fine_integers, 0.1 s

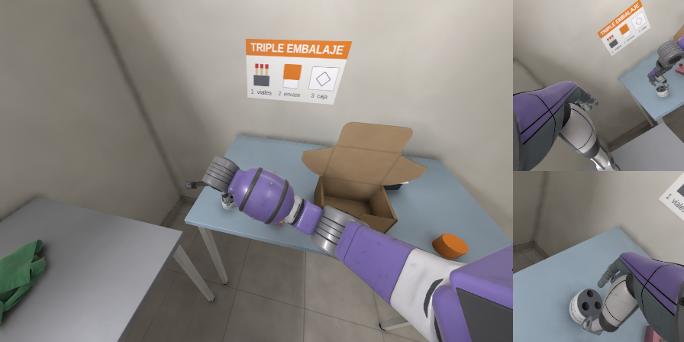R 549 -44 59, 0 0 -100, 97 -26 0, 37, tips 15 11 124, 16 83 125, 6 44 74, -10 40 66. L 389 347 353, 22 -12 -97, -84 48 -26, 96, tips 15 12 123, 21 -106 124, 4 -106 125, -13 -107 122. Base. Camera 139 -24 531, 71 -22 -67, -29 -96 0
54879,-4386,5867,24896,19119,-50,3739,1513,1079,12439,1555,8278,12544,629,4359,7432,-982,4042,6580,38934,34710,35314,-14990,25872,-3330,9600,1512,1202,12308,2106,-10569,12422,400,-10623,12529,-1251,-10687,12155,0,0,0

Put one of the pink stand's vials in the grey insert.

53204,-6803,6967,23500,20808,-47,3343,1513,1280,12439,1555,8078,12544,632,4362,7365,-980,4052,6503,38925,34696,35316,-14990,25871,-3328,9600,1513,1201,12309,2106,-10568,12422,400,-10623,12529,-1251,-10687,12155,24,3,-4
